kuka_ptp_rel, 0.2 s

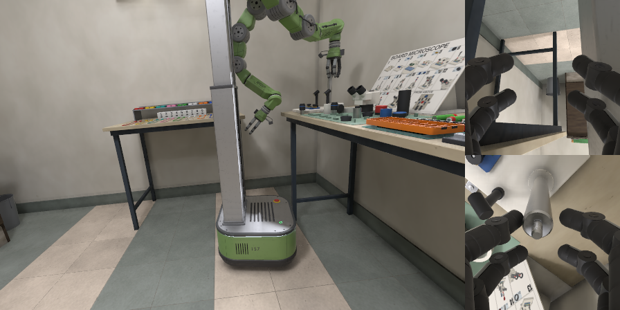R joints -44 48 5 49 134 128 123, 504 208 1021, -1 0 -100, 57 82 0, 30, tips 18 -23 147, 18 23 146, -18 22 146, -18 -22 146. L joints -9 -42 20 74 144 115 -126, -11 205 731, -67 8 -74, -11 -99 0, 50, tips 18 33 147, 18 -33 147, -18 -33 147, -18 33 147. Torso joints 843. Base. Camera 47 -1208 943, -13 96 -26, 99 11 -8

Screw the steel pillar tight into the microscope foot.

R: PTP_REL {A1 -0.34, A2 1.26, A3 0.49, A4 -3.18, A5 1.64, A6 -2.73, A7 -20.94}
R: GRIP(30.2)
L: GRIP(50.2)
